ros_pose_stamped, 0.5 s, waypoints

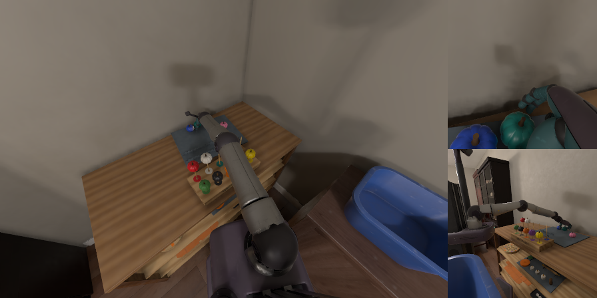R 879 213 34, 21 34 -92, 97 -22 14, 72, tips 15 3 124, 24 90 125, 6 90 125, -10 40 66, -22 39 60. Base. Head -8 50. Camera 20 144 759, 63 -9 -77, -14 -99 0
pose: {position: {x: 0.8795, y: 0.2129, z: 0.0338}, orientation: {x: -0.756, y: -0.622, z: -0.191, w: 0.065}}
gripper: {position: 0.0724}
thumb: {thumb_x: 0.0155, thumb_y: 0.0028, thumb_z: 0.1241}
index: {index_x: 0.0240, index_y: 0.0900, index_z: 0.1254}
middle: {middle_x: 0.0063, middle_y: 0.0905, middle_z: 0.1250}
ring: {ring_x: -0.0098, ring_y: 0.0402, ring_z: 0.0659}
little: {little_x: -0.0217, little_y: 0.0390, little_z: 0.0599}
base: {forward: 0.0000, left: 0.0000, turn_left: 0.000}
head: {pan: -0.142, tilt: 0.876}

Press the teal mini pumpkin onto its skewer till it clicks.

pose: {position: {x: 0.8795, y: 0.2129, z: 0.0334}, orientation: {x: -0.756, y: -0.622, z: -0.191, w: 0.065}}
gripper: {position: 0.0522}
thumb: {thumb_x: 0.0152, thumb_y: 0.0138, thumb_z: 0.1241}
index: {index_x: 0.0240, index_y: 0.0796, index_z: 0.1254}
middle: {middle_x: 0.0063, middle_y: 0.0802, middle_z: 0.1250}
ring: {ring_x: -0.0099, ring_y: 0.0401, ring_z: 0.0659}
little: {little_x: -0.0215, little_y: 0.0391, little_z: 0.0600}
